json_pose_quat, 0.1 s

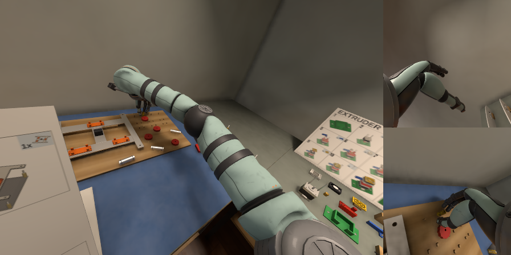R 766 -289 35, -1 0 -100, 50 -87 0, 23, tips 12 21 105, 20 57 105, 5 57 105. L 556 430 355, 69 13 -71, -70 -12 -70, 79, tips 12 7 104, 18 -85 106, 3 -85 105. Base. Head -42 20. Camera 253 -61 375, 53 -63 -57, -63 -74 24
{"right": {"position": [0.766, -0.289, 0.035], "rotation": [0.001, -0.966, -0.260, 0.002], "gripper": 0.023, "thumb": [0.012, 0.021, 0.105], "index": [0.020, 0.057, 0.105], "middle": [0.005, 0.057, 0.105]}, "left": {"position": [0.556, 0.430, 0.355], "rotation": [0.295, -0.710, 0.592, -0.241], "gripper": 0.079, "thumb": [0.012, 0.007, 0.104], "index": [0.018, -0.085, 0.106], "middle": [0.003, -0.085, 0.105]}, "base": [0.000, 0.000, 0.000], "head": [-0.732, 0.349]}

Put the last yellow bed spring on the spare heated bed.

{"right": {"position": [0.766, -0.289, 0.034], "gripper": 0.020, "thumb": [0.012, 0.025, 0.105], "index": [0.020, 0.055, 0.105], "middle": [0.005, 0.055, 0.105]}, "left": {"thumb": [0.012, 0.007, 0.105], "index": [0.018, -0.085, 0.105], "middle": [0.004, -0.085, 0.105]}}
